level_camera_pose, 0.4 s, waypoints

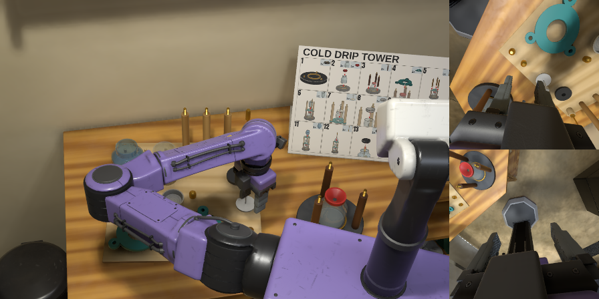R 444 969 778, 0 100 0, 96 0 -28, 94. L 91 1234 962, 0 100 0, -61 0 79, 43. Base. Camera 1377, 2 74 67, 100 -2 0
R611742444500600500596500472094 L523808490500600500439500579043 B500500500

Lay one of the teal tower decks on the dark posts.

L495821492500600500418500557047
